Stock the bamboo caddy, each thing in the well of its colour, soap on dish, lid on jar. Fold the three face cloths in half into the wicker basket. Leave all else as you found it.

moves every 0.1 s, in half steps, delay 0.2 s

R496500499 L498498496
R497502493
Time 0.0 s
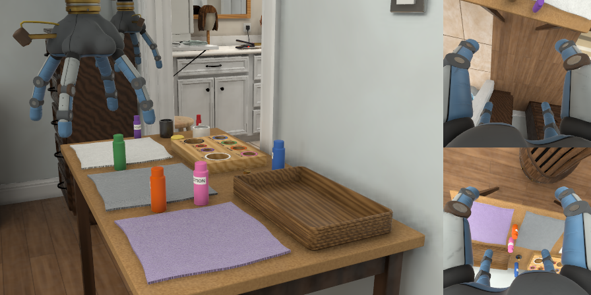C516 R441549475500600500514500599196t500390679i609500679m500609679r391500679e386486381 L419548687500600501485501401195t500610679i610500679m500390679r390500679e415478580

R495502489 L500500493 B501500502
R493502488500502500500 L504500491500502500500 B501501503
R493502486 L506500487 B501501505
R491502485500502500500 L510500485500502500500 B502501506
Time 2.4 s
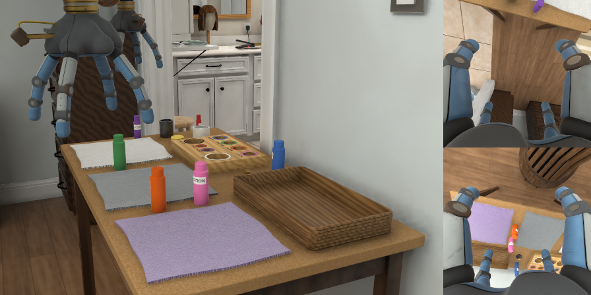C516 R440549474500600501515499599196t500390679i609500679m500609679r391500679e398483374 L420548687500600501485501401195t500610679i610500679m500390679r390500679e409485579

R477502447500508500500 L548500452498510499500 B508506524
R478502450500508500500 L547502454500508500500 B508505524
R478502450500510500500 L547502454500508500500 B507505524
R479502448500510500500 L546498451498510499500 B507505524
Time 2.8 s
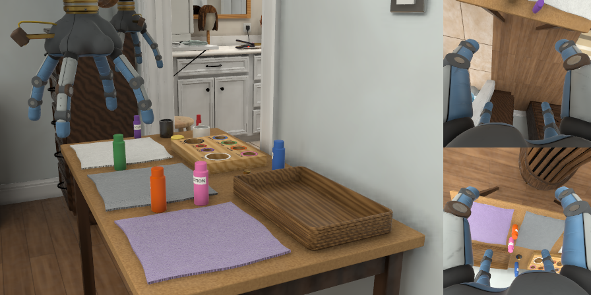C516 R440549475500600501515499599196t500390679i609500679m500609679r391500679e402479372 L420548687500600501485501401195t500610679i610500679m500390679r390500679e407487580

R479502448499508502500 L545500453498510499500 B507505523
R480502454499508502500e486500493 L544502459500508500500 B506505522
R484502459500508500500 L546506463500508500500 B505505520
R484502466499508502500 L547508469497508501500e517490489 B505504520
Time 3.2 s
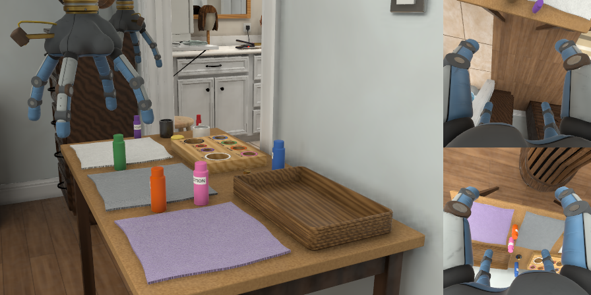C516 R440549474500600501515499599196t500390679i609500679m500609679r391500679e408476372 L419547686500600502485502401195t500610679i610500679m500390679r390500679e405487582

R485502468497508501500 L545508472497508501500e517492485 B506504520
R486500467497508501500 L543504471498508499500e511496479 B507505520
R487500465500508500500 L540500471500508500500 B508505519
R485500468500506500500 L536500471500508500500 B507504518
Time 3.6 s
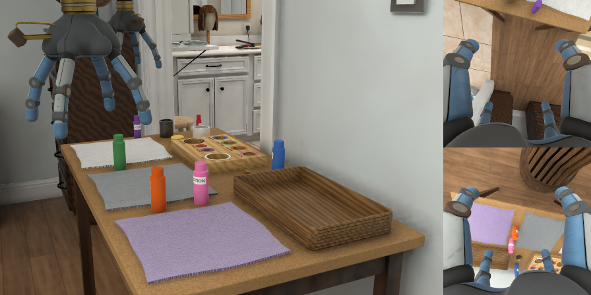C516 R440549474500600500515500599196t500390679i609500679m500609679r391500679e411473374 L419548686500600501485501401195t500610679i610500679m500390679r390500679e404487584

R483500467500506500500 L530498469500506500500 B506503516
R483498467500506500500 L526496472501506498500 B505503514
R484498470500506500500 L524496475499506497500 B505503513
R487498472 L521500478498504499500 B504503512
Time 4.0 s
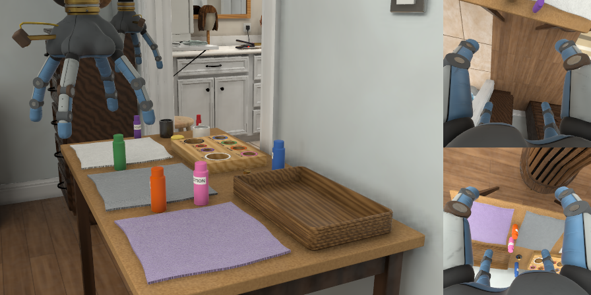C516 R440549474500600500515500599196t500390679i609500679m500609679r391500679e414469374 L420548687500600501485501401195t500610679i610500679m500390679r390500679e402488584

R490498479499504502500 L519500482500504500500 B503502511
R492500483499504502500 L517500485500504500500 B503502509
R491500485 L513500487 B503502508
R492498487500502500500 L512498489498502499500 B502501506
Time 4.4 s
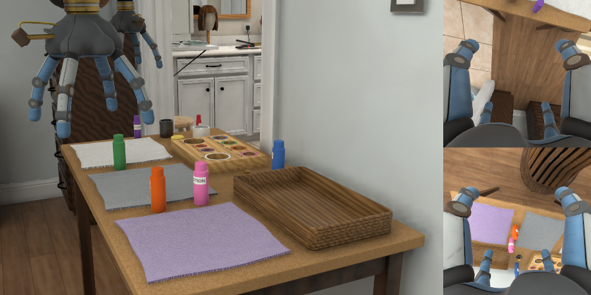C516 R441549474500600500515500599196t500390679i609500679m500609679r391500679e416466374 L419548687500600501485501401195t500610679i610500679m500390679r390500679e400488584

R493498493 L507498493 B501501505
R494498494500502500500e489502498 L503498495500502500500
L499500497 B501500501
hold
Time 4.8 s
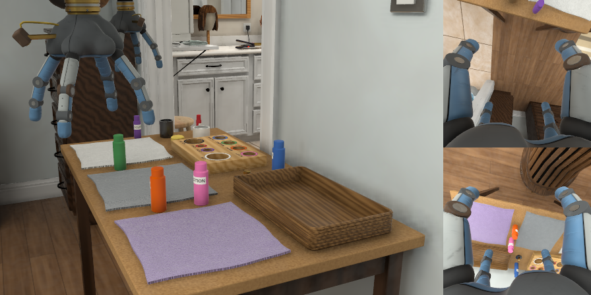C516 R441549474500600500515500599196t500390679i609500679m500609679r391500679e416465374 L419548687500600501485501401195t500610679i610500679m500390679r390500679e400488585

hold
hold
hold
hold
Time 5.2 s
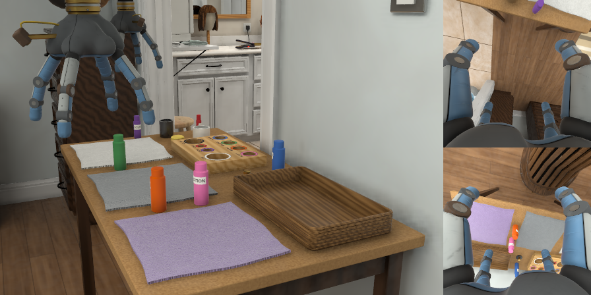C516 R441549474500600500515500599196t500390679i609500679m500609679r391500679e416465374 L420548687500600501485501401195t500610679i610500679m500390679r390500679e400488585

R497498501t500504500i496500500m500496500r504500500e513494502 Lt500496500i496500500m500504500r504500500
R499498502t500509500i491500500m500491500r509500500e526488500 L498500499500502500500t500490500i490500500m500510500r510500500
R504498505t500512500i488500500m500488500r512500500e532488502 L501500498500504500500t500488500i488500500m500512500r512500500
R507498507t500510500i489500500m500489500r511500500e534490506 L503498495500506500500t500490500i489500500m500511500r511500500
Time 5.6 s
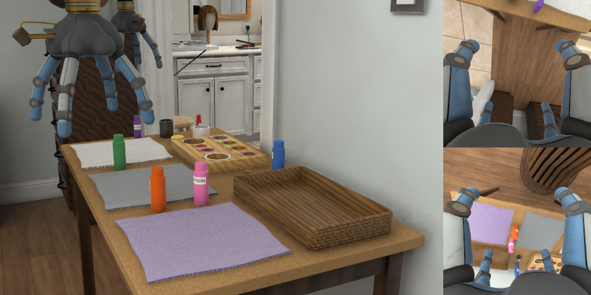C516 R441549475500600500515500599191t500395679i605500679m500605679r395500679e418463374 L420548687500600501484501401191t500605679i605500679m500395679r395500679e400488585

R511498509t500507500i489500500m500489500r511500500e535490509 L504498493500508500500t500493500i489500500m500511500r511500500
R513498513500502500500t500505500i489500500m500489500r511500500e540490512 L503498492500510500500t500495500i489500500m500511500r511500500
R516496515t500505500i489500500m500489500r511500500e548486515 L504498491500512500500t500495500i489500500m500511500r511500500
R520496518500502500500t500506500i489500500m500489500r511500500e541494517 L508498488500514500500t500494500i489500500m500511500r511500500
